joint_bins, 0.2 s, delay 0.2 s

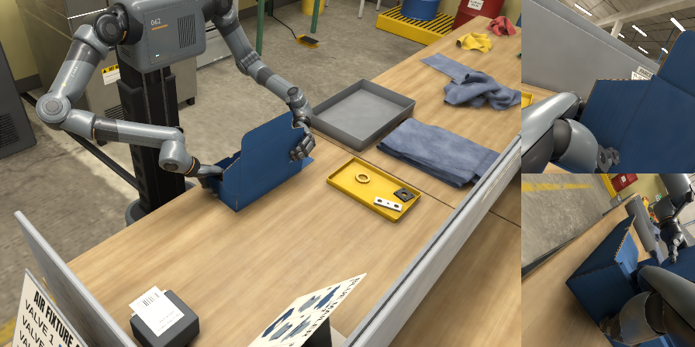R joints 20 58 -48 112 71 -38 -61, 508 -148 847, 40 6 -91, -4 100 5, 4, tips 16 49 122, 26 69 124, 6 69 123, -15 69 121. L joints 5 26 -11 98 91 -35 0, 590 109 942, 12 -92 -38, -97 -3 -23, 0, tips 17 -41 123, 24 -55 124, 6 -52 125, -13 -48 120. Torso joints 733. Base. Camera 1298 -772 1804, -52 55 -65, 69 72 5

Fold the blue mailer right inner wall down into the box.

140 121 124 116 136 109 135 0 128 128 128 128 127 127 128 128 128 128 128 128 128 128 128 127 128 128 128 0 128 128 128 128 128 128 128 128 128 128 128 128 128 128 128 128
